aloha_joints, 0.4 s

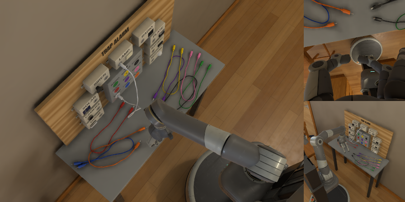R joints -86 22 -68 100 -10 96 81, 452 237 143, -11 -6 -99, -11 -99 7, 19, tips 0 -22 158, 30 125 157, 0 20 160, -30 125 157. Torso joints 497. Base. Camera 237 573 1490, 25 -29 -92, -70 -71 3
[-1.501, 0.384, -1.194, 1.737, -0.172, 1.674, 1.407, 0.12, 0.000, -0.022, 0.158, 0.030, 0.125, 0.157, 0.000, 0.020, 0.160, -0.030, 0.125, 0.157, 0.497, 0.000, 0.000, 0.000]

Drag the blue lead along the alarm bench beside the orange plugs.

[-1.585, 0.566, -1.363, 1.741, 0.002, 1.732, 1.331, 0.12, 0.000, -0.023, 0.159, 0.030, 0.125, 0.157, 0.000, 0.020, 0.160, -0.030, 0.125, 0.157, 0.498, 0.000, 0.000, 0.000]
